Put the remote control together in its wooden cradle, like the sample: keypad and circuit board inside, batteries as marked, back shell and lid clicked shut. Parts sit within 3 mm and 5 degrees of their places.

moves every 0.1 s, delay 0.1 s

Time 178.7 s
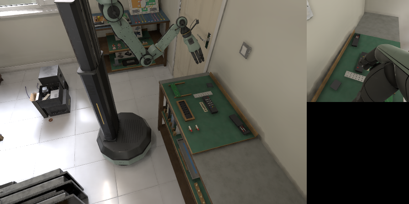C548 R581688540542585531527521406115t519487648i527625649m505626650r484626645e482688525

hold
Rm500498500
Ri497500500m500477498r500488501
Ri495500500m501448482r500451492
Ri493500499m502435455r502430465
Rm502453450r503440438
Rm502480464r504472444
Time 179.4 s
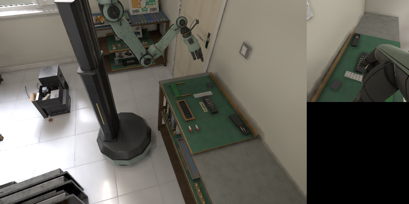C548 R581688540542585531527521406086t519487648i521622649m506563619r484563624e482688525

hold
Rm500498492
Ri500501500m500499494
R500502499499500499500t500503501i500497500
R500506497498501499500t500507501i500494500
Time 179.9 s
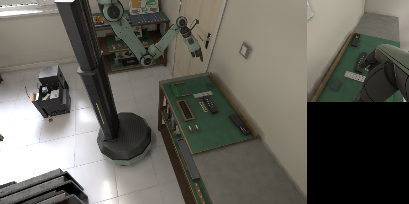C548 R581688540543585530527520406080t520487648i520620650m508552590r487549580e482688525

R501510494497501498500t500510501i500491500
R502514492495502496500t500511500i500490500
R502519489494503496500t500510500i500490500
R502522488493503495500t500510500i500489498
R502525486493503495500t500510500i500489492
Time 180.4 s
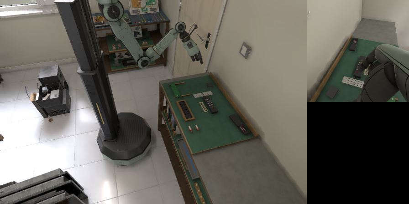C548 R582697535549585520524509403055t520503649i520604650m508552590r487549580e475691522

R503529484492503495500t500510496i501490487
R503531482493503495500t500511488i501491483
R503530482494502495500t501510484i500497492
R504530482494501497500t502508484i501497494
R505530482495500500500
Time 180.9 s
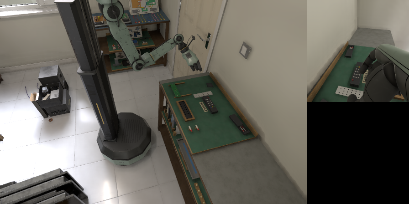C548 R584711526556583508520496402033t521519635i521591633m508552590r487549580e468694519

R505530481497499504500t500502499i501497498r500500499
R505529481497499508500t500505501i501495499m500500497r500500497
R506527482497498513500t500501500i500499499m500501500r499500500
R507525484497498516500t500500498i499502500m500500501r500500501
R507522486498498518500t500498498i499503500
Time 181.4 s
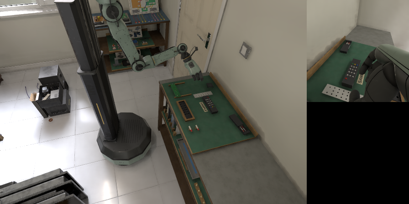C548 R587728515543590504524493403026t522525630i522587630m508553588r486549579e469694516

R506519487498499519500
R506516489498499518500
R505515490499499516500
R504513491499500514500
R504511493499500512500
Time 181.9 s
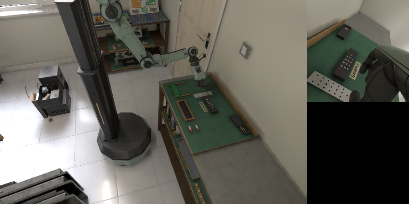C548 R589739509511599501527498404029t522523629i522589630m508552590r487549580e485688517

R503509495499500508500
R501508497499500504500
R500506499500500502500
hold
hold
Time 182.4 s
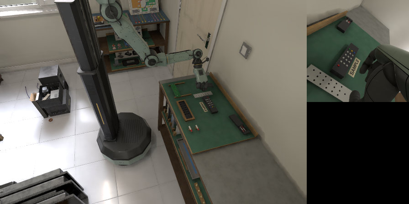C548 R589743507500600500527500404029t522523629i522589630m508552590r487549580e493683518

R500500500
R500505500e499506500
R500514500e499515500
R500521500e500521500
R500524500e500522500
R500524500e500521500
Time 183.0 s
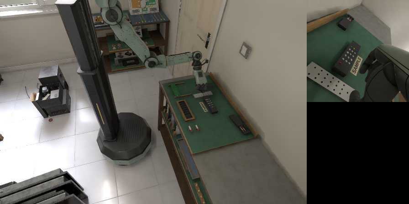C548 R589750507500600500527500404029t522523629i522589630m508552590r487549580e493691518

R500521500e500520500
R500514500e500519500
hold
hold
hold
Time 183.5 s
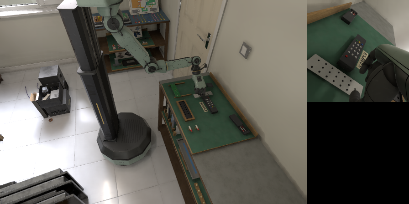C548 R589758507500600500527500404029t522523629i522589630m508552590r487549580e493699518

hold
hold
R501508500
R501514500
R501515499
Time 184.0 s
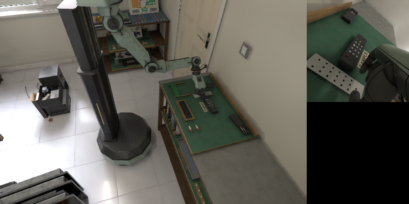C548 R590761507500600500527500404029t522523629i522589630m508552590r487549580e493698518

R500512500501500500500
R500511500
R500509500
R500505500
hold
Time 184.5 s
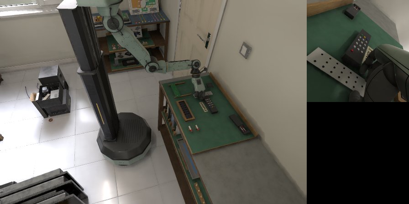C548 R590766507500600501527501404029t522523629i522589630m508552590r487549580e494698518

hold
Rt500501500i500498500
Rt501504500i501495500
hold
Rt500505500i500495500
Rt500504500i500495500
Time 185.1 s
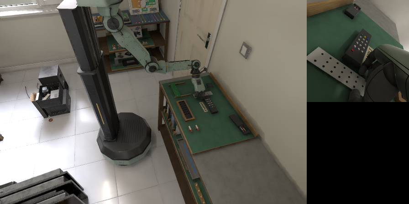C548 R590766507500600501527501404022t522527629i523584630m508552590r487549580e494698518

Ri501495500
Rt500502500i500501500
Rt500503500i500502500
Rt500503500
Rt500503500
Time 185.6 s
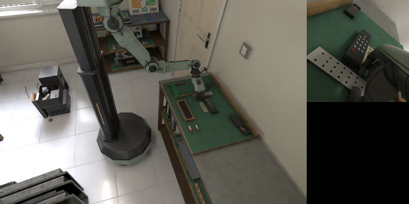C548 R590766507500600501527501404017t522531629i523583630m508552590r487549580e494698518

Rt500504500
hold
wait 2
Rt500501500
hold
Rt500501500
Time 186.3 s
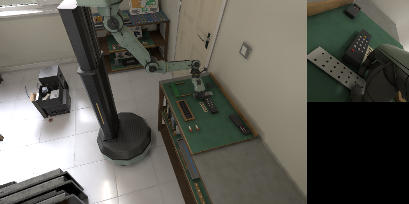C548 R590766507500600501527501404012t523537629i523583630m508552590r487549580e494698518

Rt500501500
Rt500501500
Rt500501500
hold
Rt500501500
hold
Rt500497499i500499499
Rt500499499i500497499m500500497r500500498
Ri500497500m500501500r499500500
Rt499502500i500496501
Ri500496501m500500501r500500501
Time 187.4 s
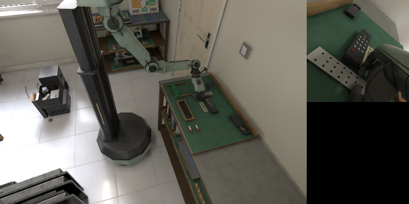C548 R590766507500600501527501404010t522537628i523580630m508553589r486549579e494698518

Ri501495500
Ri500495500
Rt501501500i501495500
Rt500502500i500495500
Ri501495500
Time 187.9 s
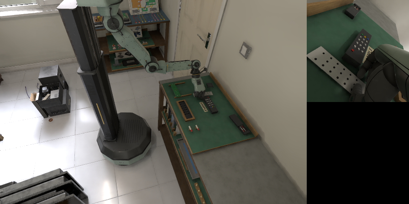C548 R590766507500600501527501404005t522539628i524574631m508552589r487549580e494698518

Rt500502500i501495500
Rt500503500i501495500
Rt500503500i500495500
Rt500504500i500495500
Rt500504500i500496500
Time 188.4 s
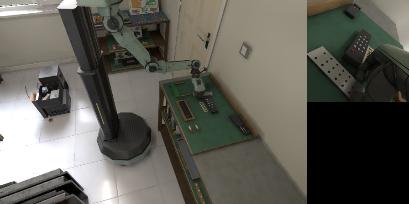C548 R590766507500600501527501404000t522543629i525566631m508552589r487549580e494698518

Rt500504500
Rt500504500
Rt500504500
Rt500500499i500499499
Rt501502499i501496498m500500499r500500499
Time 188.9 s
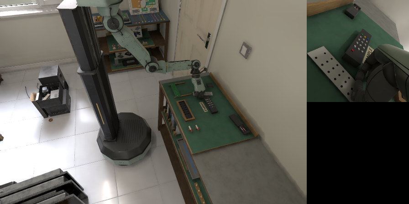C548 R590766507500600501527501404000t522547629i525564631m508552589r487549580e494698518

Rm500500497r500500497
Rt501503499i501495498m500500496r500500496
Rt500502499i500498499m500500496
Rt500501499r500500497
Rt500495500i499505500m500500499r500500499
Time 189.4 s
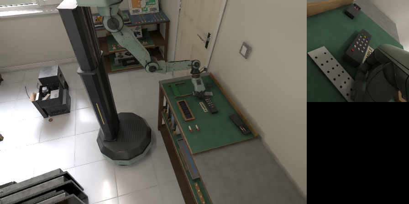C548 R590766507500600501527501404000t522547629i525562631m508552585r487549576e494698518

Rt500485501i498518500m500500503r500500503
Rt500479500i498520499m500500503r500500505
Rt500482501i498521499
Rt500488502m500500503r500500502
Rt500495500
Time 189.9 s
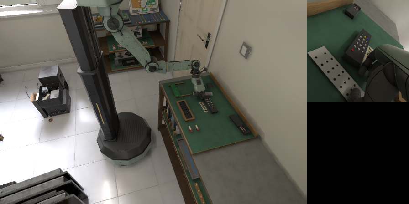C548 R590766507500600501527501404025t522525629i523587630m508552587r487549579e494698518

hold
R500499500
R500492500
R500484500
R499482500
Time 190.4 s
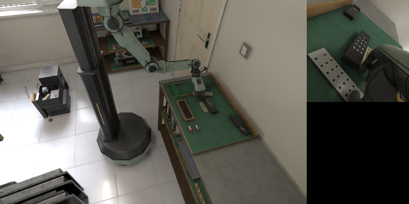C548 R590764507500600501528501404028t522523629i522589630m508552589r487549580e494698518

R499484500
R500491500
hold
hold
hold
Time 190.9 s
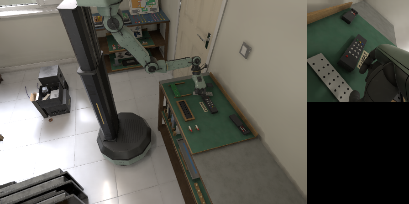C548 R590758507500600501527501404029t522523629i522589630m508552589r487549580e493698517

R500491502499503500500
R500485504499506500500
R500494510499514500500
R500507513499520500500
R500510512499517500500
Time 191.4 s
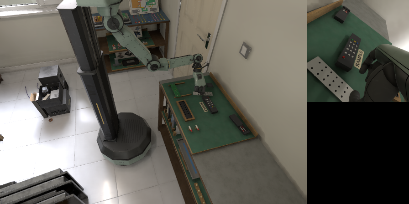C548 R590756511500600500508500400029t522523629i522589630m508552589r487549580e499693521

R500508508499511501500
R499504503500506501500
hold
hold
hold
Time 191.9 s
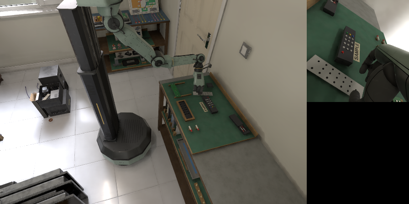C548 R589759513500600499497499400029t522523629i522589630m508552589r487549580e504690523

R501490502499497499500
R501481504497493498500
R500483508494485495500
R500490513491477492500
R499494515490472490500
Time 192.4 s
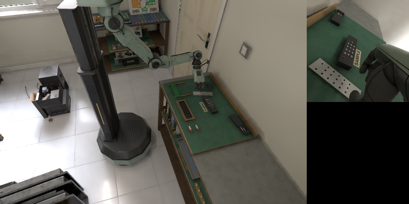C548 R590752515506600493513493401029t522523629i522589630m508552589r487549580e498694524

R499495515490471488500
R499496514491471486500
R500495514493471486500
R500495515495470487500
R500494515496469487500
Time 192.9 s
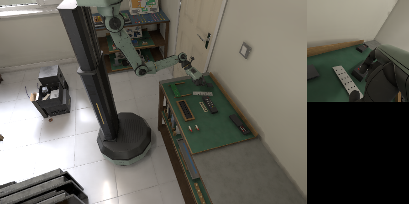C548 R591749524536593490562468428029t522523629i522589630m508552589r487549580e469709518

R500494515495469489500
R501493515495469491500
R501493513495473494500
R501494511495477496500
R502494510495479496500
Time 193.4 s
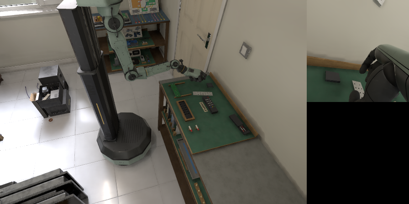C548 R592745531549587503583454467029t522523629i522589630m508552589r487549580e456712511

R502495509494481497500
R502495508493483498500
R502494508493484498500
R502494508494485498500
R502495509494485498500
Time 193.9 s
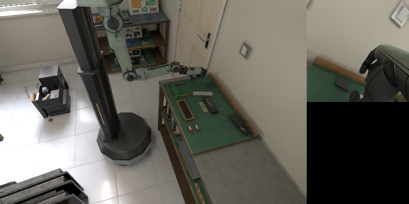C548 R593742536551586509586449503029t522523629i522589630m508552589r487549580e454713510

R502495508493484499500
R502495508492484499500
R502495509493484499500
R502494509494482499500
R502493510494481500500
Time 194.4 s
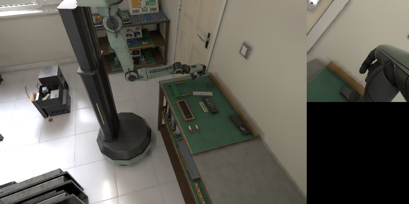C548 R594739542549586513577450538029t522523629i522589630m508552589r487549580e459712509

R503493510493479501500
R504492512493474502500
R505491515493470504500
R506490515492469507500
R506490515491470509500
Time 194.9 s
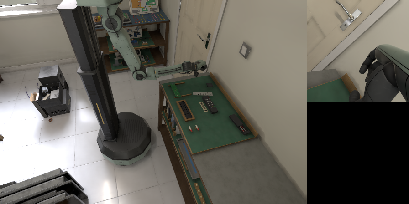C548 R596735550537590522550461577029t522523629i522589630m508552589r487549580e479706508

R506491514491472510500
R506491513491473511500
R505491513490474510500
R504492513489476509500
R503493513489478508500
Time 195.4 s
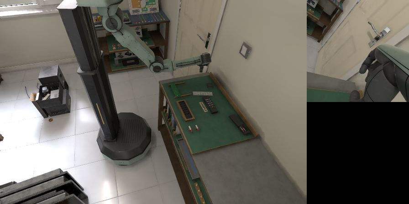C548 R597731556513598518513481597029t522523629i522589630m508552589r487549580e503692510

R503493511489479506500
R503494511490481504500
R502496509492484503500
R501500507493488502500
R501501504496493501500
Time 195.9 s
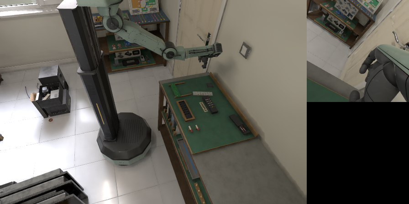C548 R598729562500600501476499597029t522523629i522589630m508552589r487549580e525666520

hold
hold
hold
hold
R500503500e499505500
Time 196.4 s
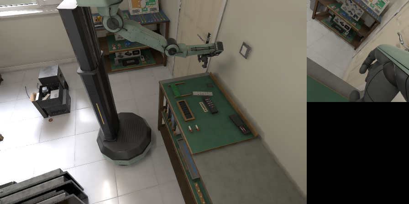C548 R598729562500600500474500597029t522523629i522589630m508552589r487549580e527664520

R500509500e499510500
R500516500e500516500
R500522500e500519500
R500525500e500519500
R500523500e500519500
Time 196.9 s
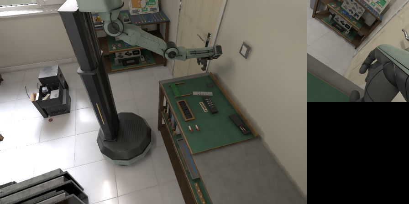C548 R598739562500600500475500597029t522523629i522589630m508552589r487549580e527672520

R500519500e500520500
R500518500e500520500
R500519500e500520500
R500520500e500520500
R500520500e500520500
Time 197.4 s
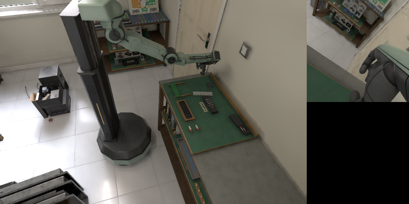C548 R598750562500600500475500597029t522523629i522589630m508552589r487549580e527683520

R500520500e500520500
R500519500e500520500
R500516500e500521500
R500510500e499518500
hold
